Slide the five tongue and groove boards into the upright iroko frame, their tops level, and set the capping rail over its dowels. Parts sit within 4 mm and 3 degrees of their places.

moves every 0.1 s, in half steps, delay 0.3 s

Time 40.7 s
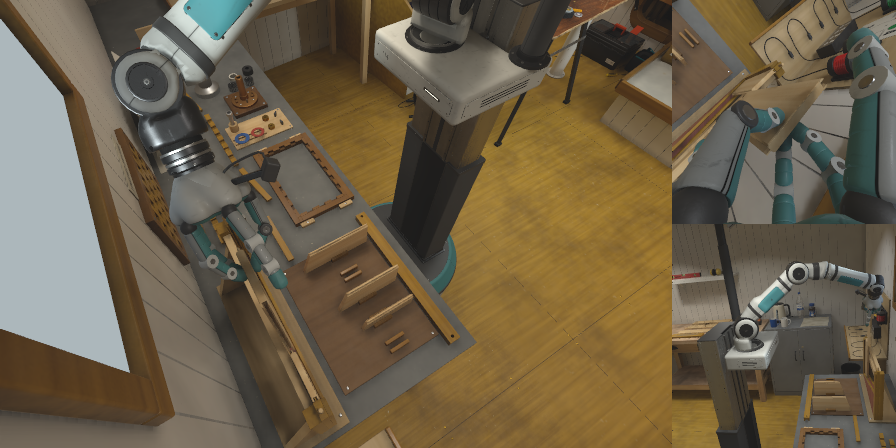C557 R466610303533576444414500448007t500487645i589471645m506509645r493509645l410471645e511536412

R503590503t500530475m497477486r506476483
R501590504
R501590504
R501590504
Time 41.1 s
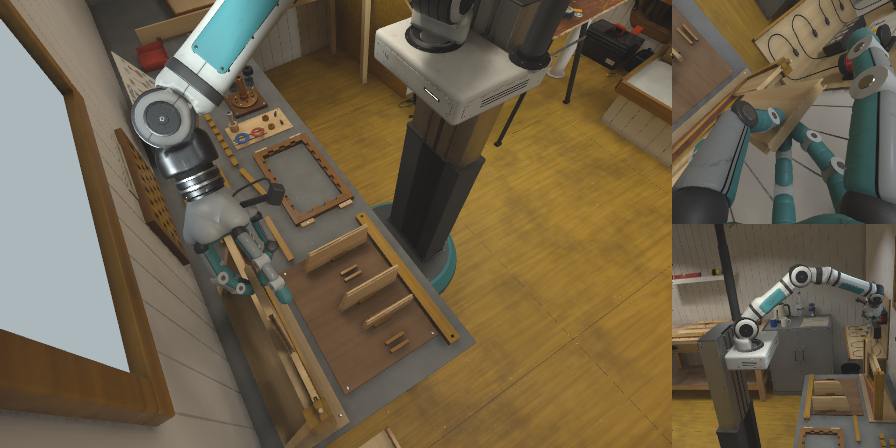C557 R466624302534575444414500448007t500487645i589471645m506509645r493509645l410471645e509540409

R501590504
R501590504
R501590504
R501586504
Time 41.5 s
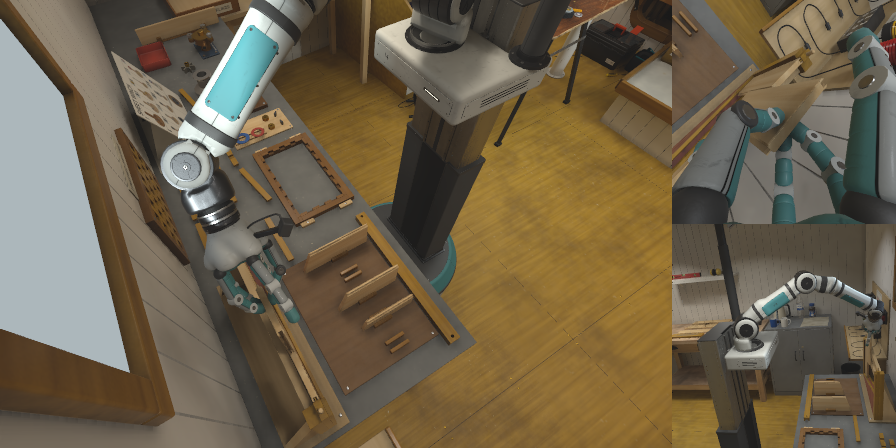C557 R466646302534575444414500448007t500487645i589471645m506509645r493509645l410471645e504551404

R501568504
R501544504
R500524503r505476484
R501514504
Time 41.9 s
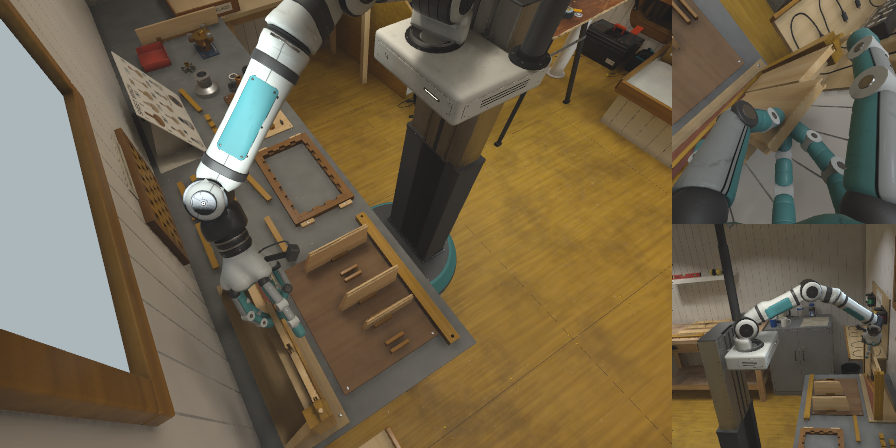C557 R467666302534575444414500448007t500487645i589471645m506509645r493509645l410471645e501562401

R501508504
R501506504
hold
hold
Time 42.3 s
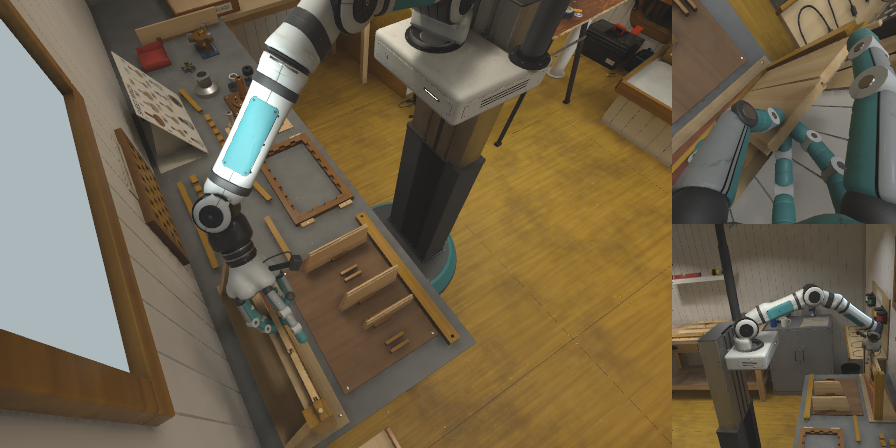C557 R466672302534575444414500448007t500487645i589471645m506509645r493509645l410471645e501565400

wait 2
Rt500528478m495480488r507479486
Rt500514492m498491496r503490495
R503496503t500499500m500499500r499500500
R503494503m501500500
R500488503t500500499m501500499r499500499
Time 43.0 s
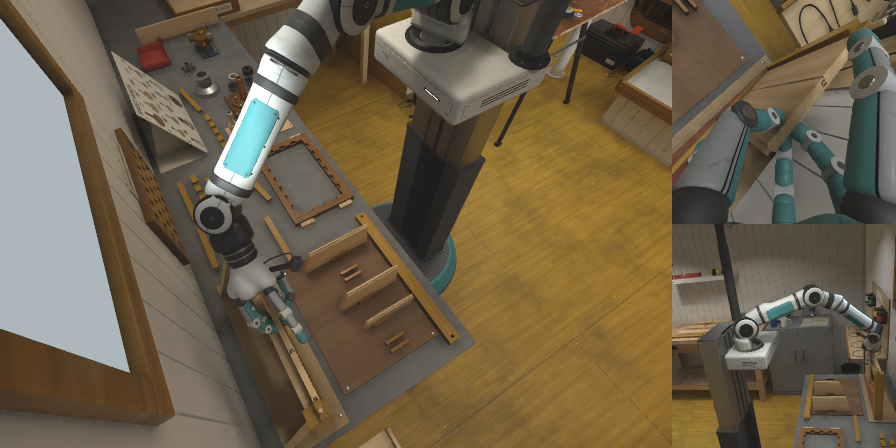C557 R466672302534575444414500448007t500487645i589471645m506509646r494509645l410471645e500565400

R501476504t500501499m501501499r499501499
R504456510499500501500t500500499m501501499r499501499
R511442520500498503500t500495499i504499498m504506500r496505500l496499498
R523434541503488511500t500490500i513496492m507509500r493510500l487496492
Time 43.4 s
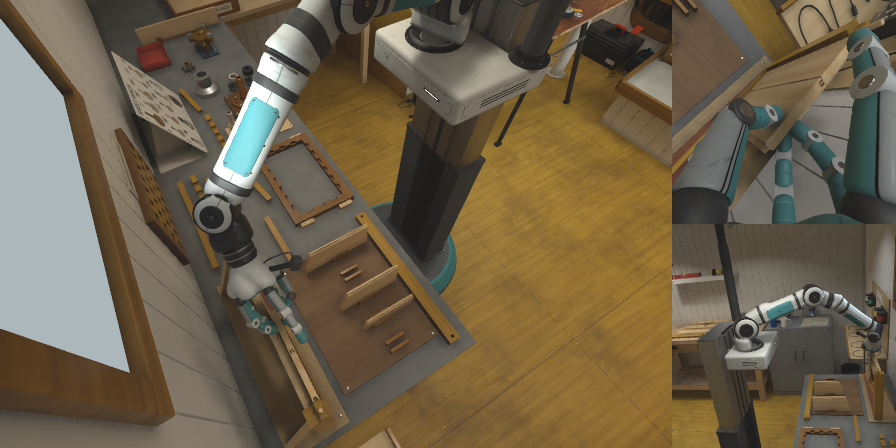C557 R466670302534575444414500448012t500484646i589471645m507510646r492510646l410471645e501564400

R536436563507480519500t500487501i516495490m508511501r492511501
R545450576510476521500t500491501i517495488l487496491
R548470581511474523500t500496501i512496491m504505501l488496491
R545488579512474524500i508497493l490496492
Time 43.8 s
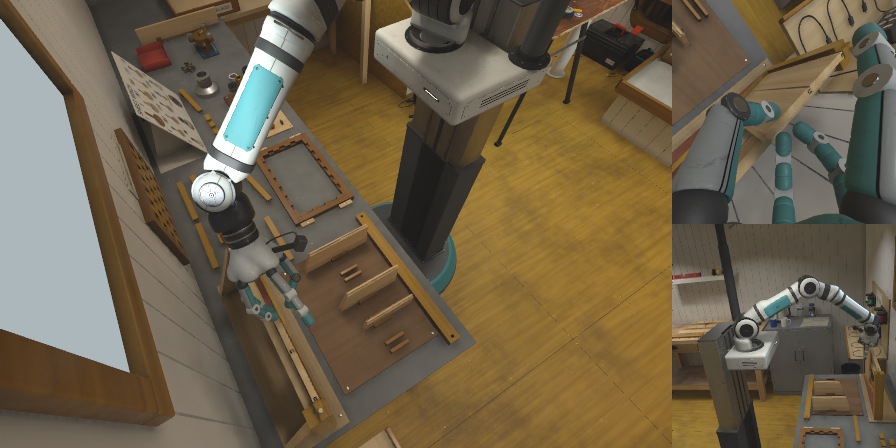C557 R471658310532579447419495442030t500476646i599468640m513518645r486518645l401468640e506548406

R543496573514474526500
R540502570515474524500l497499497
R538506566515474524500i502500499
R537508561517474526500i501500499
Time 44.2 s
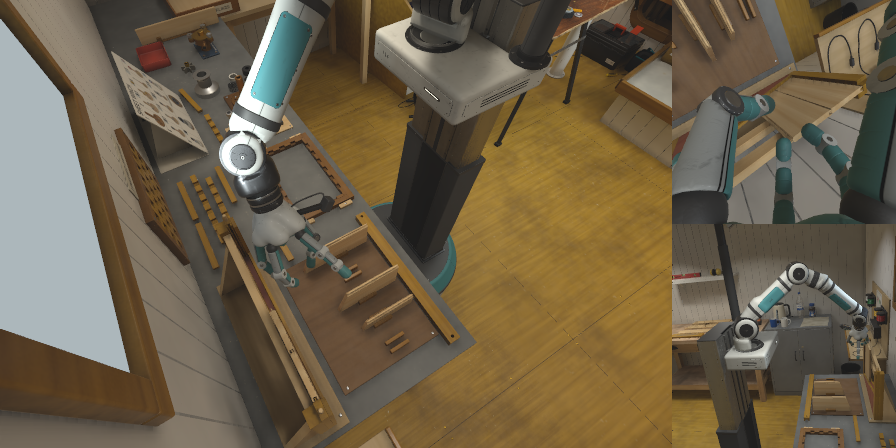C557 R480654327526588460432486428040t500472647i611464630m517523646r483522646l389464631e514533412

R534510559518476524500
R533512557517476523500
R532514556517476523500
R533516554519476523500
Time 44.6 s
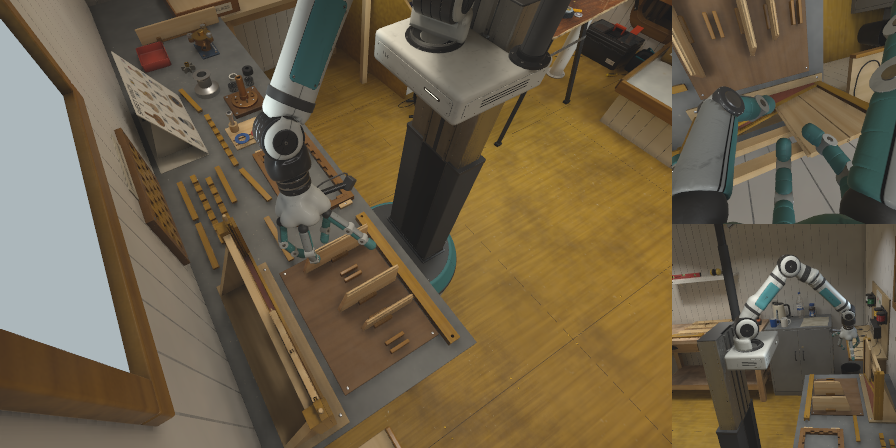C557 R487656338516595472448484416040t500472647i612464629m517523646r483523646l388464630e520527415

R533518554519476523500
R532520553518474522500
R532522553517474520500
R532524553517474520500
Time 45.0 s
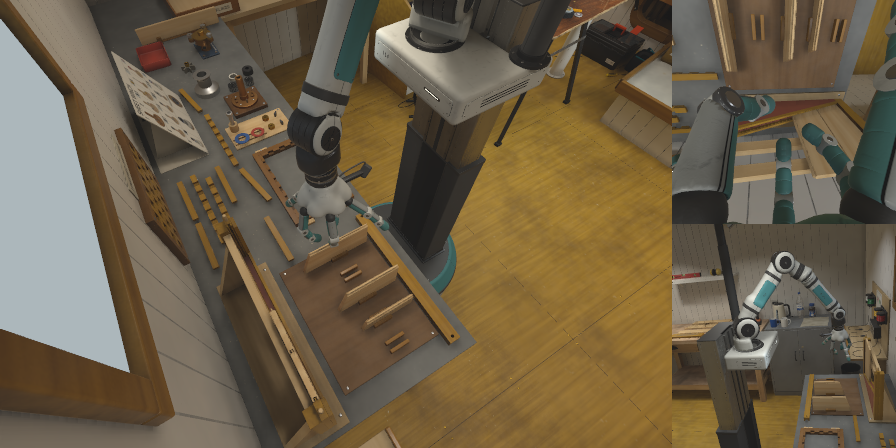C557 R493660350503599487466489407040t500472647i612464629m517523646r483523646l388464629e527523417

R533528554517472520500
R534532556517472520500
R533536557515472519500
R533540557512470516500
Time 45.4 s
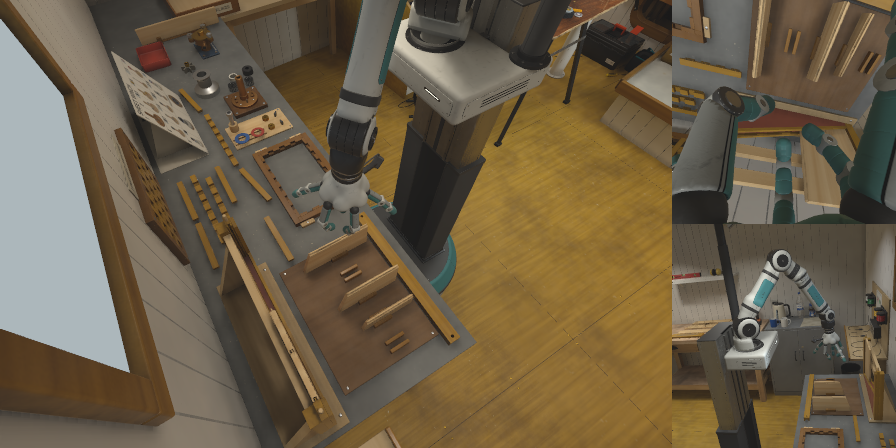C557 R499665361489599498487497401040t500472647i613464629m517523646r483523646l388464629e533521417

R533542557508470514500
R529542553504472513500
R526540547501476510500
R522536537500480506500
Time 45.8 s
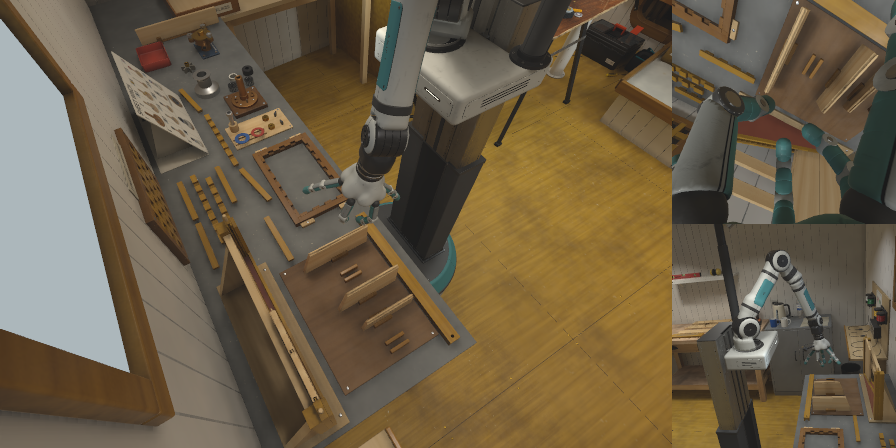C557 R507675374475597504511507401040t500472647i613464629m517523646r483523646l388464629e538522412

R518530530499484504500
R514528529496486504500
R514528526496486504500
R512530524497486503500
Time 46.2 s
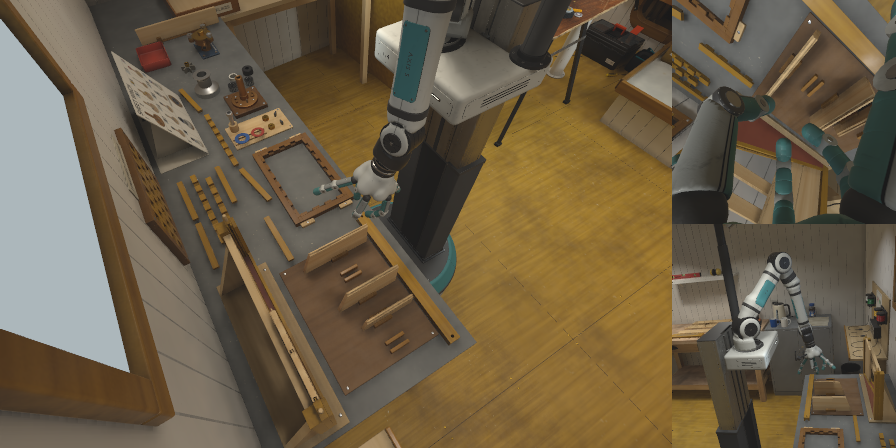C557 R512683382470595500525508404040t500472647i613464629m517523646r483523646l388464629e539525408

R514532523494488503500
R514538526493486504500
R514544526491484503500
R516560529490482504500
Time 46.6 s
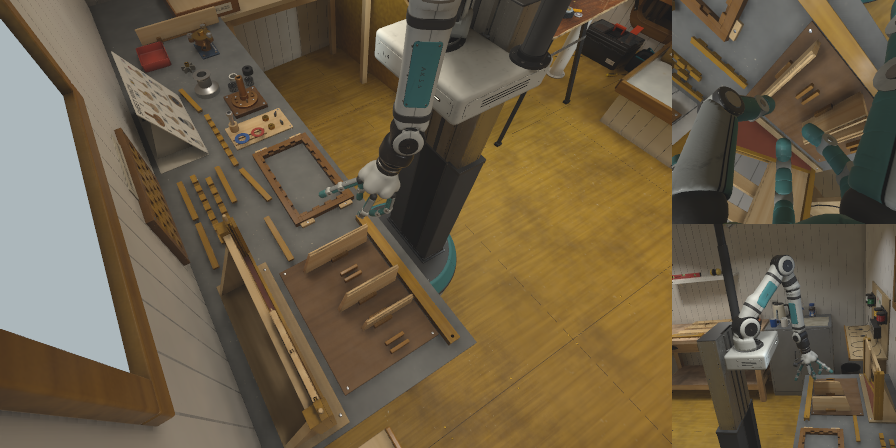C557 R514689386468595495534507406040t500472647i613464629m517523646r483523646l388464629e539528404

R519574529490480504500
R519574523490484504500
R512564516493488504500
R508546511
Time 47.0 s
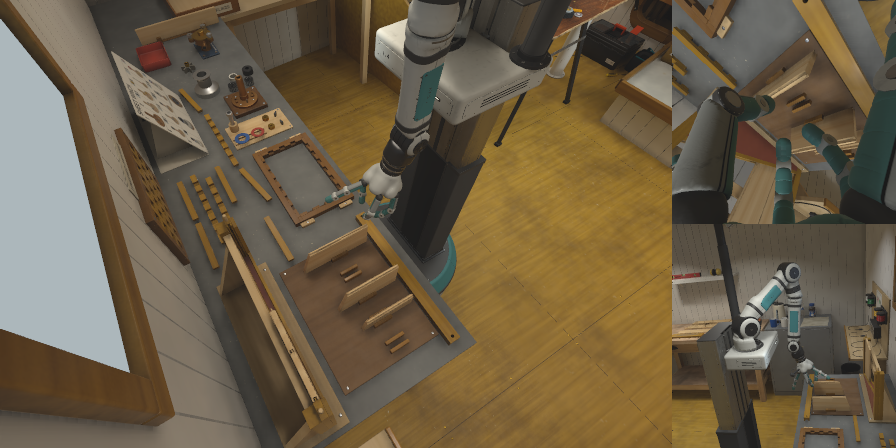C557 R517701392466593486545503411040t500472647i613464629m517523646r483523646l388464629e537538396

R506530509
hold
R501502504
hold
